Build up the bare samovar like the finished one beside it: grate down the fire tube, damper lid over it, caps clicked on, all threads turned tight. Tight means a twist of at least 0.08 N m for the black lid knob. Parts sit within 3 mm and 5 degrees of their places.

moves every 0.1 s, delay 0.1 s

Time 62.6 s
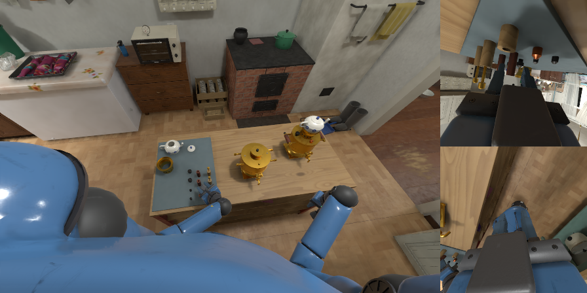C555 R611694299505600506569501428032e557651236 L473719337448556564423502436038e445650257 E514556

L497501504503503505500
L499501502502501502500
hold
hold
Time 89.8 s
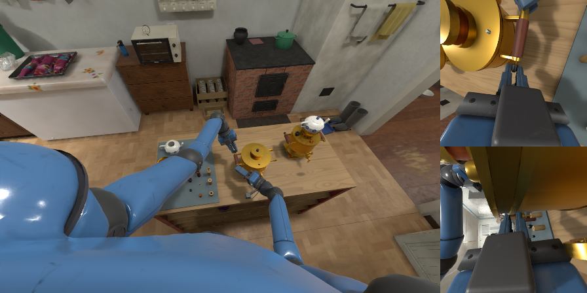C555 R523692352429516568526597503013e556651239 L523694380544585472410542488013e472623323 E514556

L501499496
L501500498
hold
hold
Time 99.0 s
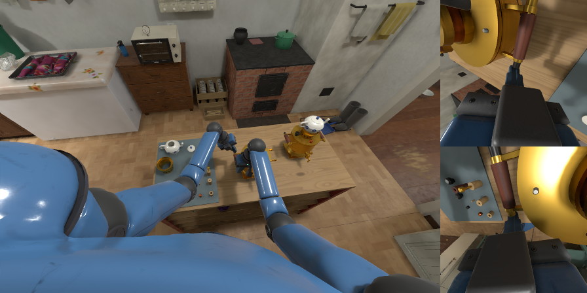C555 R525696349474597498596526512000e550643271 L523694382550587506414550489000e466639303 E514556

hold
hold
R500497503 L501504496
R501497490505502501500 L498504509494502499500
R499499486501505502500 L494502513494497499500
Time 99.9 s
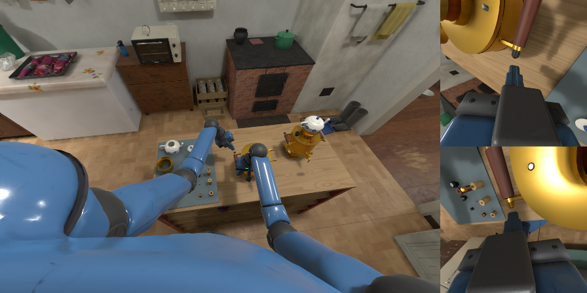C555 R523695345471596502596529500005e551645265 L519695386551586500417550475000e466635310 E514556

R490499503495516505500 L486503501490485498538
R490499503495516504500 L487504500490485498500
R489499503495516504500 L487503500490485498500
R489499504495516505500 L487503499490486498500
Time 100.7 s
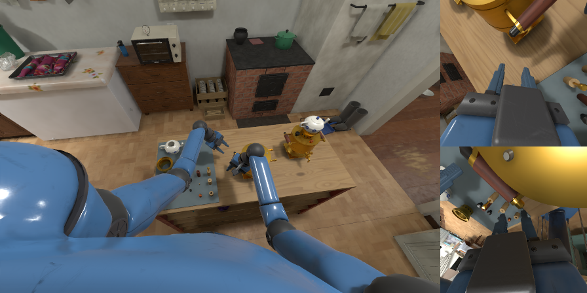C555 R514695348459591504578537450032e550645267 L508698386557582498443538427038e460636310 E514556

R489499505494516505500 L487502499489486498500
R489499505493515505500 L488502498489486497500
R489499505493515505500 L487502498489486497500
R489500505492515505500 L487502498489486498500
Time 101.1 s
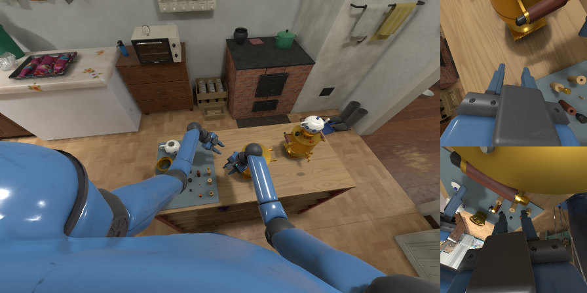C555 R509694350454588505561536430032e550644268 L502700386561579498462526411038e457637309 E514556

R489500505492515505500 L488502498489486498500
R489500505492514505500 L488502497489486498500
R488499505492514505500 L488502497489486498500
R488500505492514505500 L488502497489486498500
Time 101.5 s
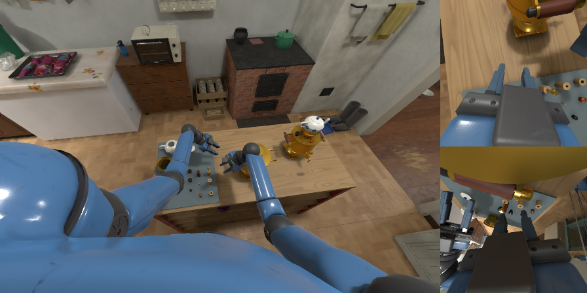C555 R505694352449586506543531415032e549643270 L497701385563577498481513403038e454638308 E514556

R488501505492514505500 L488501497489486497500
R487501506492514505500 L487501498489486497500
R487501506491514505500 L488501497488487497500
R487502506491514505500 L488502497488487497500
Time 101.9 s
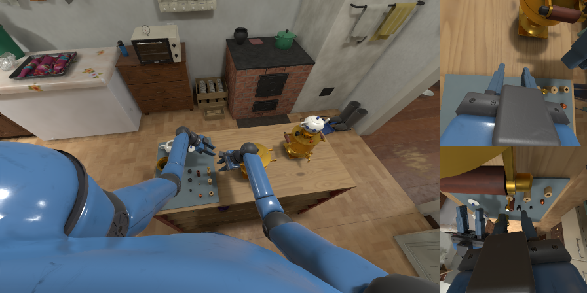C555 R499695355443582507519521404032e548642273 L491701384567574499505494400038e451639307 E514556

R486503506491514505500 L488502497488487497500
R484505506491513505500 L488501496488487497500
R483507506491512505500 L489500496488487498500
R485510505494509504500 L489500497488487497500
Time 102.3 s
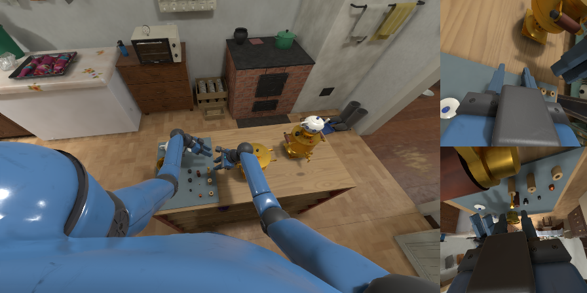C555 R492696358439578508497507400032e546640276 L486702382571571500524475406038e448639306 E514556

R488510504497506502500 L489500497488487497500
R492506501 L488501496488487497500
R497501500 L490500496490488497500
R500500500500500500500 L494500497494493498500
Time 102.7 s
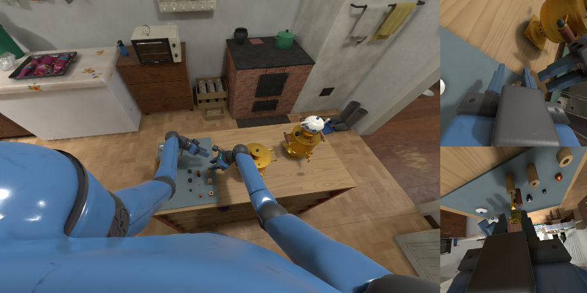C555 R487700359436577509487500401032e544638279 L481702381574568501541457419038e446640304 E514556

L498500499497498499500
L500500500
hold
hold
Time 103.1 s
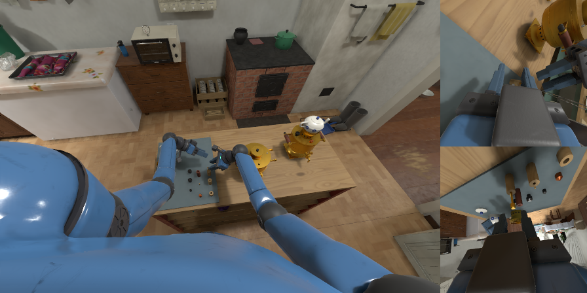C555 R487700360436577509487500401032e544638279 L479702380575566502545451425038e445640304 E514556

hold
R494506500
R488513501
R487515501
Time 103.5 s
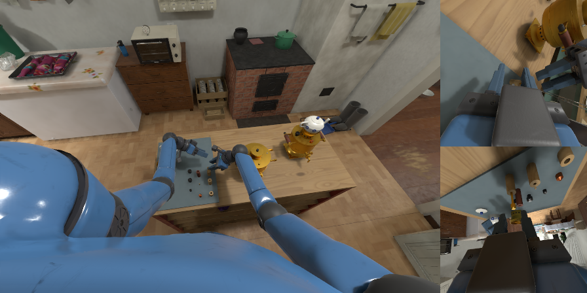C555 R486702360436577509487500401032e543638280 L479703380575566502545451425038e445640303 E514556

R488513501500500500468
R493508501
R498503500
R500500500
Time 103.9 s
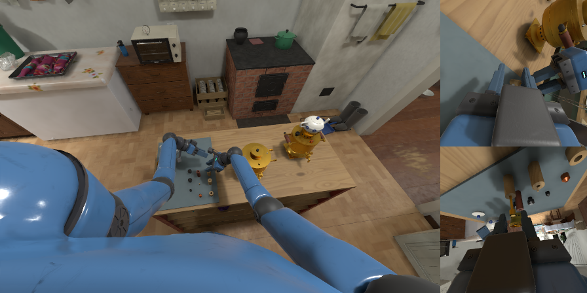C555 R481707360436577509487500401032e541635283 L479703380575566502545451425038e445640303 E514556

hold
hold
hold
hold
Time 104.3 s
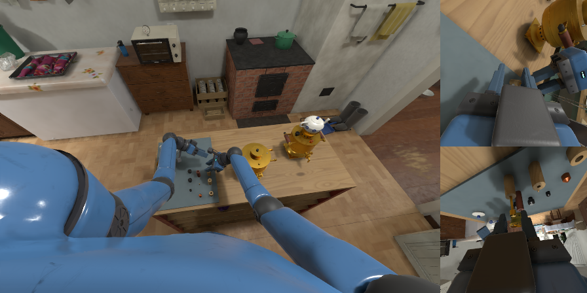C555 R481707361436577509487500401032e540635283 L479703380575566502545451425038e445640304 E514556

hold
hold
hold
R500489499
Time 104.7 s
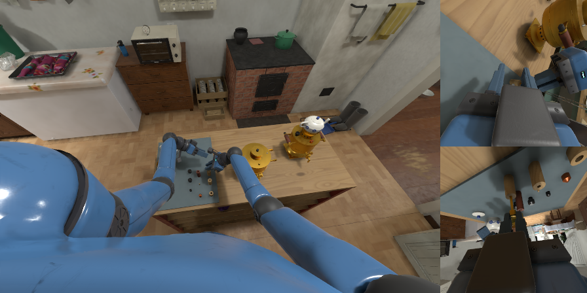C555 R481707360436577509487500401012e540635283 L479703380575566502545451425038e445640303 E514556

R500478500
R500470500
R501465500501499501500
R506467501505497503500
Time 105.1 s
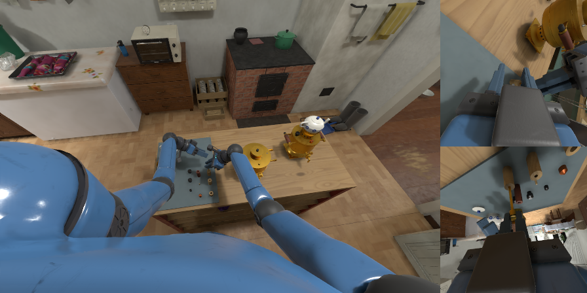C555 R481699360437577509486500401012e541637280 L479703380575566502545451425038e445640303 E514556

R513473503510495505500
R519478501513494506500
R522479500515493507500
R523481498516493507500
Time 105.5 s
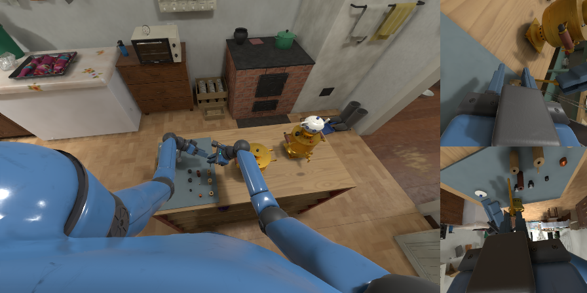C555 R486686361431571514493513401012e546641275 L479703380575566502545451425038e445640303 E514556

R523483496516493506500
R523485494516494505500
R524486493517494504500
R524487491517494504500
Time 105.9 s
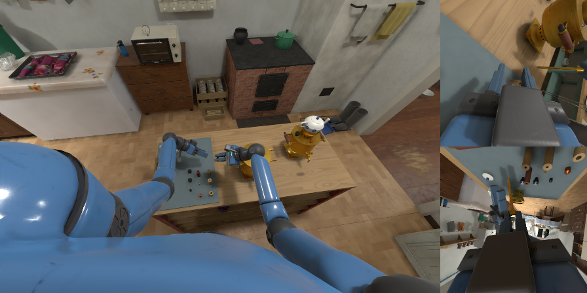C555 R497679359423560523500536407012e551645266 L479703380575566502545451425038e445640303 E514556

R524488490517495504500
R525489488517495504500
R525490487517496503500
R524492486517497502500
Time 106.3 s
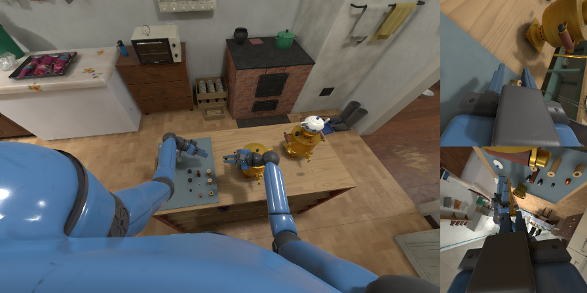C555 R508673355418548531505560420012e555648257 L479703380575566502545451425038e445640303 E514556

R524493486518497502500
R524494485518497502500
R524496484518499502500
R524498484518500502500
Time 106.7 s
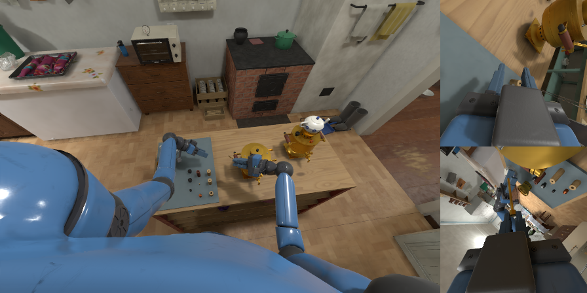C555 R519670349415536539506579439012e557650247 L479703380575566502545451425038e445640303 E514556

R524499483518501501500
R524500482518502501500
R524502482518503501500
R524505481518505500500
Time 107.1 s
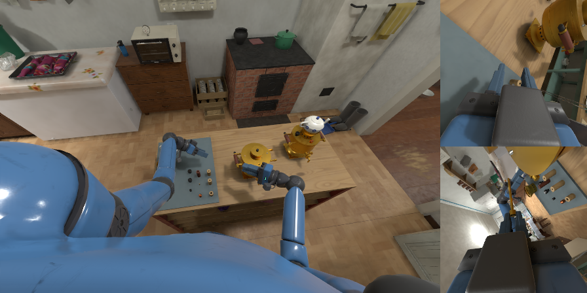C555 R529670341415522548503593463012e556651236 L479703380575566502545451425038e445640303 E514556

R524508480517507500500
R524510479516508501500
R523512479514509500500
R519510482510508500500
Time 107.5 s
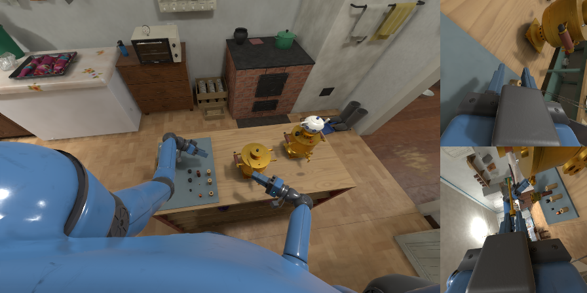C555 R540673332421507560500599489012e552650227 L479703380575566502545451425038e445640303 E514556

R513506486507505500500
R507503492
R502501498501501500500
hold
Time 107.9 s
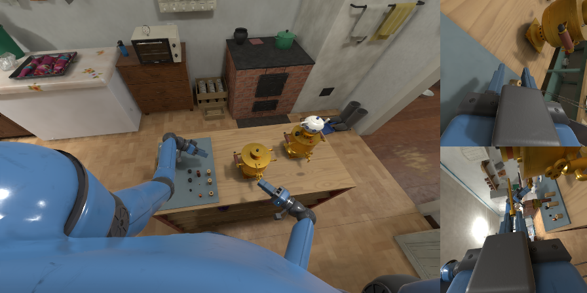C555 R547676326426500567500600500012e548650224 L479703380575566502545451425038e445640304 E514556

hold
hold
B503492500
B509478500
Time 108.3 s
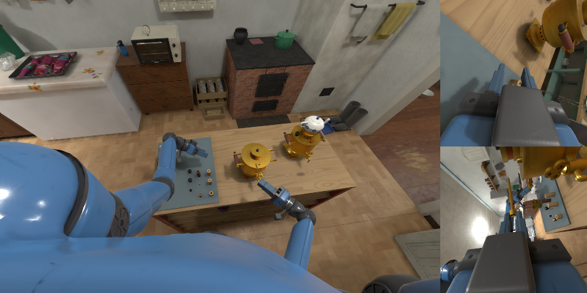C555 R547676326426500568500600500012e548650223 L479703380575566502545451425038e445640303 E514556

B516464501
B520455501
B521451500
B520453500
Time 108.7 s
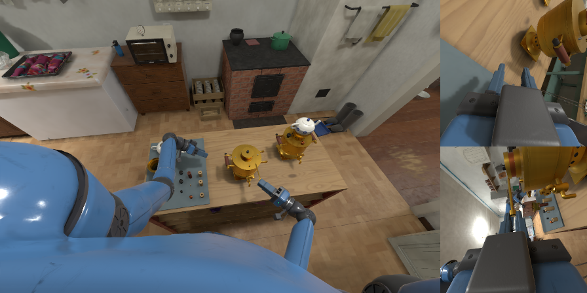C555 R547676326426500568500600500012e546650223 L479703380575566502545451425038e443640303 E514556

B517462501
B511476501
hold
hold
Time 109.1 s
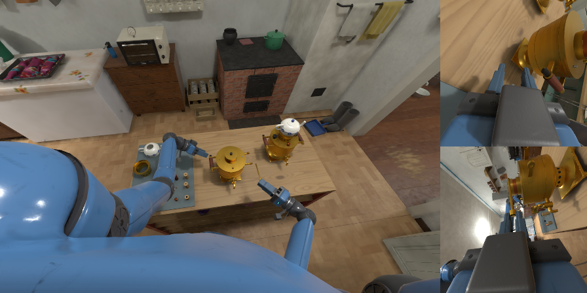C555 R545677326426499568499600500012e544650223 L477703380574567502545452425038e442640303 E514556

hold
hold
hold
hold
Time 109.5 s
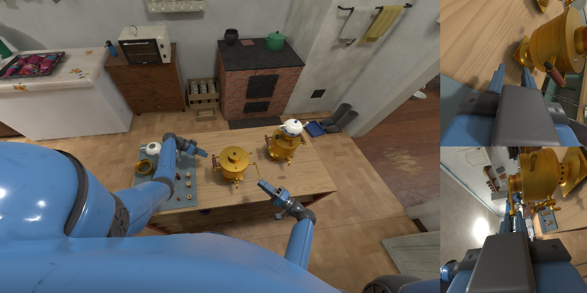C555 R548676326426500568501600500012e550650224 L480703380575566502545451425038e447640304 E514556

hold
hold
hold
hold
